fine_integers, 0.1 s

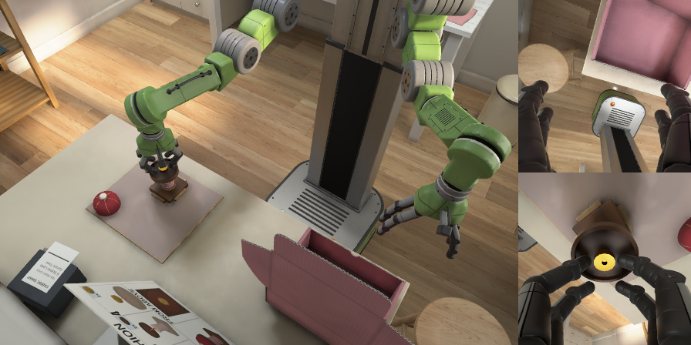R 571 -264 113, -11 -18 -98, 86 -51 0, 29, tips 18 -23 146, 18 23 146, -18 21 146, -18 -21 146. L 433 399 214, 14 -7 -99, 32 -94 11, 126, tips 18 74 147, 18 -74 147, -18 -74 147, -18 74 147. Base. Camera 984 405 974, -49 -39 -78, -61 79 -1
57065,-26397,11295,26252,14928,-2808,2927,1818,-2252,14622,1842,2275,14638,-1842,2096,14590,-1842,-2064,14590,43261,39876,21405,30031,5132,1907,12610,1842,7401,14657,1842,-7408,14653,-1842,-7408,14653,-1842,7408,14653,0,0,0

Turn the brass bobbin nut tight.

57819,-26637,11252,21462,20712,-2296,2916,1818,-2247,14627,1842,2269,14621,-1842,2174,14617,-1842,-2249,14645,43268,39854,21406,30040,5130,1913,12610,1842,7400,14657,1842,-7408,14653,-1842,-7408,14653,-1842,7408,14653,-6,-19,0
